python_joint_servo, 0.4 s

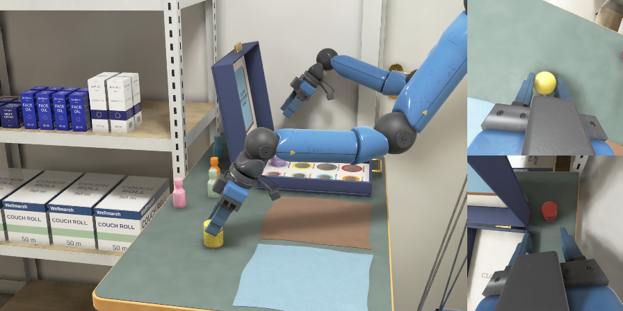R joints 4 27 79 20 -74 -32, 715 -188 115, 55 29 -79, 47 -88 0, 58. L joints 39 30 68 9 -69 -18, 593 597 54, 46 20 -87, 39 -92 0, 43. Torso joints 717. Base. Camera 1 1694 661, 42 -85 -33, -90 -43 -2
right.servo_j([0.070, 0.477, 1.385, 0.343, -1.290, -0.553])
right.gripper.move(0.058)
left.servo_j([0.687, 0.519, 1.181, 0.149, -1.200, -0.307])
left.gripper.move(0.043)
torso.move(0.717)
base.move(0.000, 0.000, 0.000)

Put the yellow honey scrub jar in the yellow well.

left.servo_j([0.688, 0.523, 1.276, 0.144, -1.297, -0.293])
left.gripper.move(0.040)
